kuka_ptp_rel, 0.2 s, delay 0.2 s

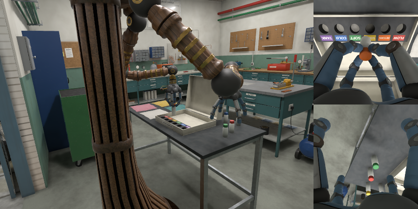R joints 34 43 -89 98 43 -97 -29, 586 -30 210, 0 0 -100, 0 100 0, 195, tips 0 -110 179, 109 0 179, 0 109 179, -109 0 179. L joints -55 -43 55 125 34 -96 -13, 357 428 184, 0 0 -100, -90 44 0, 24, tips 0 22 179, 23 0 179, 0 -22 179, -22 0 178. Torso joints 624. Base. Camera -19 -1036 590, 15 95 -26, 98 -17 -5

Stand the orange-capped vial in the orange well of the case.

R: PTP_REL {A1 -0.01, A2 0.04, A3 0.06, A4 0.02, A5 0.07, A6 -0.06, A7 -0.01}
L: PTP_REL {A1 3.20, A2 -1.38, A3 -0.12, A4 -1.57, A5 0.82, A6 2.31, A7 -4.03}
L: GRIP(9.6)
SET_torso({t1 -0.9})
